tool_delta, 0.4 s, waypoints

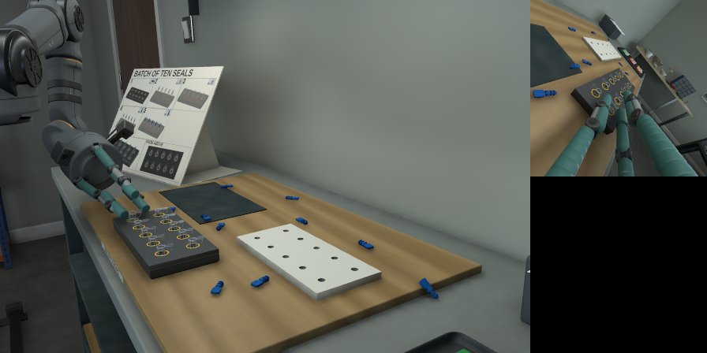R -227 218 715, 63 27 -73, 16 -96 -22, 27. Base. Camera 278, -1 25 97, 100 4 0

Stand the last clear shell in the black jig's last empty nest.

R500496497491500499498
